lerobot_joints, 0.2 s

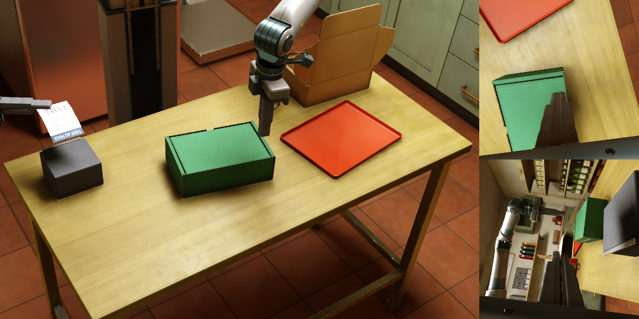R joints 64 86 -117 97 21 67 -59, 420 -396 170, 38 93 0, 0 1 -100, 0. L joints 101 16 -118 81 105 -67 -34, 676 73 160, 0 0 -100, 100 -6 0, 0. Torso joints 766. Base. Camera 1762 -540 1148, -67 34 -66, 41 91 6
{"right_j1.pos": 64.0, "right_j2.pos": 85.9, "right_j3.pos": -117.0, "right_j4.pos": 97.3, "right_j5.pos": 21.3, "right_j6.pos": 66.7, "right_j7.pos": -59.0, "right_grip.pos": 0, "left_j1.pos": 100.7, "left_j2.pos": 16.0, "left_j3.pos": -118.1, "left_j4.pos": 81.3, "left_j5.pos": 104.8, "left_j6.pos": -67.1, "left_j7.pos": -33.9, "left_grip.pos": 0, "t1.pos": 765.8, "forward.pos": 0.0, "left.pos": 0.0, "turn_left.pos": 0.0}

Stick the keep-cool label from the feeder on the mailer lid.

{"right_j1.pos": 63.3, "right_j2.pos": 84.0, "right_j3.pos": -115.8, "right_j4.pos": 102.6, "right_j5.pos": 24.9, "right_j6.pos": 59.4, "right_j7.pos": -62.4, "right_grip.pos": 0, "left_j1.pos": 100.7, "left_j2.pos": 16.1, "left_j3.pos": -118.1, "left_j4.pos": 81.4, "left_j5.pos": 104.8, "left_j6.pos": -67.0, "left_j7.pos": -33.8, "left_grip.pos": 0, "t1.pos": 765.7, "forward.pos": 0.0, "left.pos": 0.0, "turn_left.pos": 0.0}
